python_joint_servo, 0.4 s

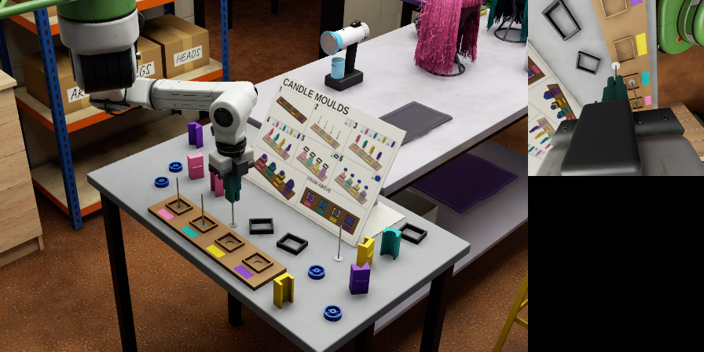R joints -66 57 107 129 -54 -99 31, 595 -47 988, 0 0 -100, -99 10 0, 3. Torso joints 592. Base. Camera -291 -1131 1944, 57 62 -54, 74 -67 0
arm.servo_j([-1.152, 0.999, 1.860, 2.253, -0.951, -1.727, 0.539])
arm.gripper.move(0.003)
torso.move(0.592)
base.move(0.000, 0.000, 0.000)

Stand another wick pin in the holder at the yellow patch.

arm.servo_j([-1.117, 0.981, 1.937, 2.295, -0.901, -1.714, 0.335])
arm.gripper.move(0.000)
